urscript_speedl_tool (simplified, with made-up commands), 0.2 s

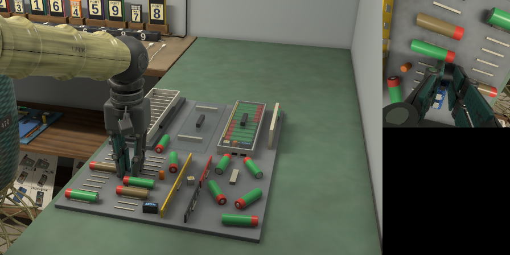R -119 508 844, 0 100 0, -98 0 22, 18. Camera 541, 1 44 90, 100 -1 0

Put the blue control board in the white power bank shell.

speedl(in_tool([-0.003, -0.002, 0.003, 0.00, 0.00, 0.00]), a=5)
rq_move(255)
